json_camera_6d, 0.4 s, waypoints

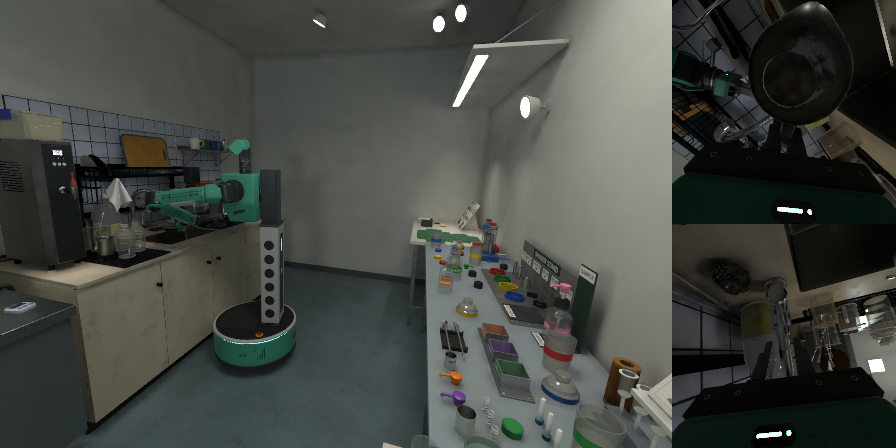R -1382 -91 2176, -37 70 -61, 90 12 -41, 27. L -1169 -17 2098, -96 1 29, -15 83 -53, 8. Base. Camera 605, 4 -98 -20
{"right": {"position": [-1.382, -0.091, 2.176], "rotation": [0.213, 0.707, 0.675, 0.902, 0.123, -0.413], "gripper": 0.027}, "left": {"position": [-1.169, -0.017, 2.098], "rotation": [0.244, 0.553, 0.796, -0.153, 0.833, -0.532], "gripper": 0.008}, "base": [0.000, 0.000, 0.000]}

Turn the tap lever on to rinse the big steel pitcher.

{"right": {"position": [-1.392, -0.073, 2.159], "rotation": [0.213, 0.707, 0.675, 0.902, 0.124, -0.414], "gripper": 0.027}, "left": {"position": [-1.194, -0.002, 2.098], "rotation": [0.474, 0.106, 0.874, 0.340, 0.894, -0.293], "gripper": 0.000}, "base": [0.000, 0.000, 0.000]}
